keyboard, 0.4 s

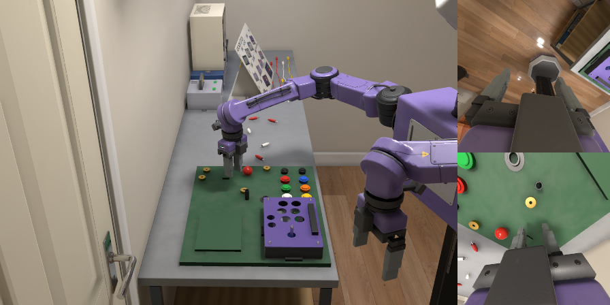R -6 898 1478, 1 100 0, -66 0 -75, 35. L 267 675 780, 0 100 0, -32 0 95, 94. Base. Camera 982, -1 49 87, 100 2 0

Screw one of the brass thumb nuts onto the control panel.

R> a64 f18 w70 q15
